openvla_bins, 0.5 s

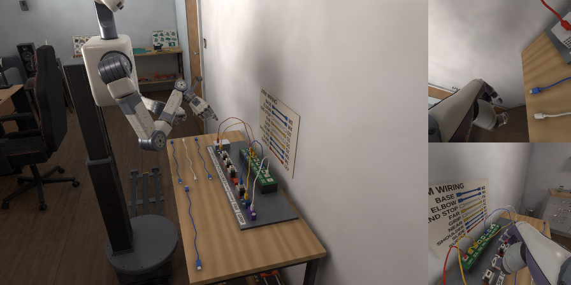R 1 -127 1424, 62 62 49, 36 32 -87, 12, tips 15 27 124, 15 66 126, 6 43 74, -10 40 66, -21 39 60. L -208 -127 1745, 2 56 83, -77 54 -35, 11, tips 16 -28 125, 15 -66 126, 6 -43 74, -10 -40 66, -22 -39 60. Base. Camera 850, -4 -88 -48

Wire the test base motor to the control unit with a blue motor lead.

98 154 111 77 79 136 34 128 128 128 128 128 128 128 128 128 128 128 128 128 128 128 116 134 130 140 132 151 29 128 128 128 128 128 128 128 128 128 128 128 128 128 128 128 128 128 128
